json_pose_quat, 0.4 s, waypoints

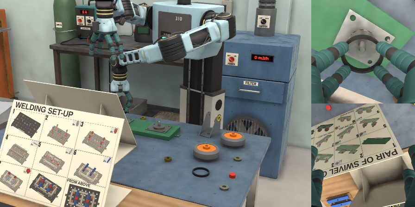R 549 55 1184, 0 0 -100, 0 100 0, 112, tips 19 -66 131, 19 66 131, -19 66 131, -19 -66 131. L 354 -102 886, 0 0 -100, 77 -64 0, 33, tips 19 24 131, 19 -26 131, -19 -26 131, -19 23 131. Base. Camera 1463 1202 1495, -68 -66 -33, -70 71 1
{"right": {"position": [0.549, 0.055, 1.184], "rotation": [0.001, 0.000, -1.000, 0.001], "gripper": 0.112, "thumb": [0.019, -0.066, 0.131], "index": [0.019, 0.066, 0.131], "middle": [-0.019, 0.066, 0.131], "ring": [-0.019, -0.066, 0.131]}, "left": {"position": [0.354, -0.102, 0.886], "rotation": [0.001, 0.905, 0.425, 0.000], "gripper": 0.033, "thumb": [0.019, 0.024, 0.131], "index": [0.019, -0.026, 0.131], "middle": [-0.019, -0.026, 0.131], "ring": [-0.019, 0.023, 0.131]}, "base": [0.000, 0.000, 0.000]}

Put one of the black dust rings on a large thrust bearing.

{"left": {"position": [0.357, -0.097, 0.860], "rotation": [0.024, 0.905, 0.421, -0.051], "gripper": 0.019, "thumb": [0.019, 0.010, 0.127], "index": [0.019, -0.004, 0.124], "middle": [-0.019, -0.004, 0.124], "ring": [-0.019, 0.002, 0.124]}}
